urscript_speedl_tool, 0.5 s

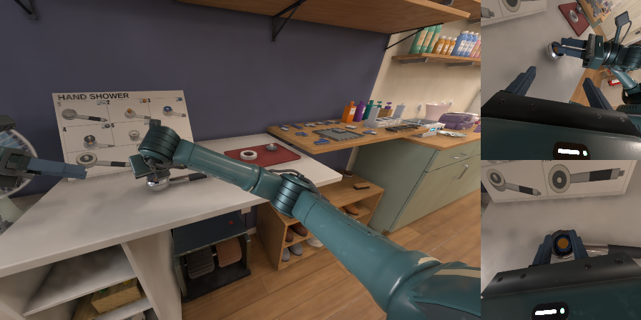R -255 244 418, -49 63 61, 78 0 62, 34. L -377 193 321, 75 48 46, 66 -47 -58, 92. Base. Head -20 26. Camera 304, 0 45 89, 100 0 0

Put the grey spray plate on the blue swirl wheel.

speedl(in_tool([0.035, 0.180, -0.053, -0.18, 0.00, 0.15]), a=5) # right
rq_move(139) # right
speedl(in_tool([0.000, 0.000, 0.000, 0.00, 0.00, 0.00]), a=5) # left
rq_move(42) # left
set_base([0.000, 0.000, 0.000])
set_head([0.00, 0.00])
